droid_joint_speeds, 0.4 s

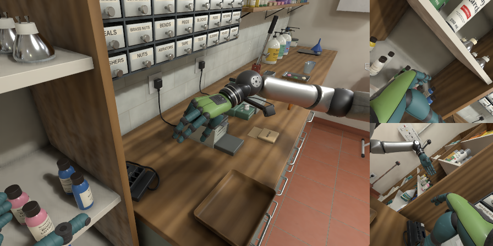R joints 71 19 -69 94 102 -41 -47, 499 159 188, 16 53 -83, -20 84 50, 96, tips 15 -12 123, 24 105 124, 6 106 125, -10 40 67, -22 39 59. L joints -5 27 69 125 86 -78 58, 364 491 282, 69 -71 -11, -72 -70 2, 96, tips 15 12 123, 21 -106 124, 4 -106 125, -13 -107 122, -28 -104 102. Camera 133 433 518, 70 -48 -53, -55 -84 3

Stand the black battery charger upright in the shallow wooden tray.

[0.23, -0.45, -0.25, -0.42, -0.21, -0.32, -0.64, 0.00, 0.000, 0.000, 0.000, 0.000, 0.000, 0.000, 0.000, 0.000, 0.000, 0.000, 0.000, 0.000, 0.000, 0.000, 0.000, 0.00, 0.00, 0.00, 0.00, 0.00, 0.00, 0.00, 0.00, 0.000, 0.000, 0.000, 0.000, 0.000, 0.000, 0.000, 0.000, 0.000, 0.000, 0.000, 0.000, 0.000, 0.000, 0.000]
